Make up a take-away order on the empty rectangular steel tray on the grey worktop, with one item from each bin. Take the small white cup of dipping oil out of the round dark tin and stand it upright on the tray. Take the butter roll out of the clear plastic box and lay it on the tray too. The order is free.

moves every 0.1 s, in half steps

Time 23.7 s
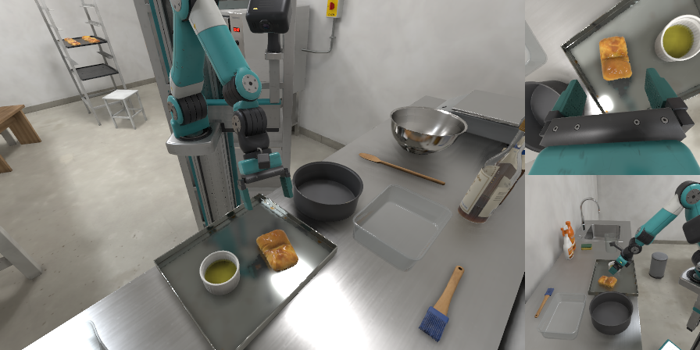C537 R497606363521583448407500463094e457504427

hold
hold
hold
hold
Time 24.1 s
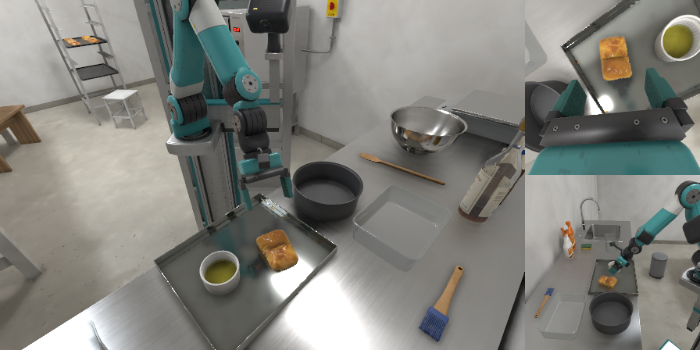C537 R497606363521583448407500463094e457504427

hold
hold
hold
hold
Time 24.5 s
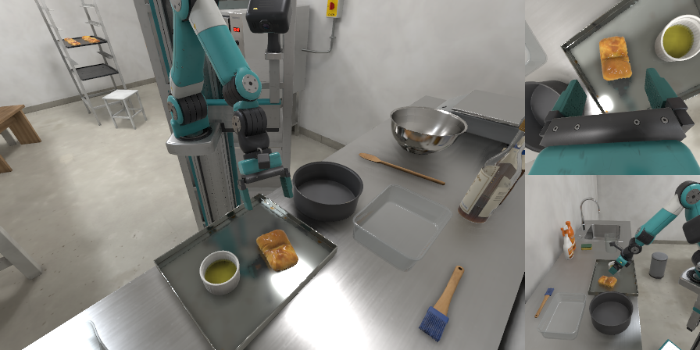C537 R497606363521583448407500463094e457504427

done
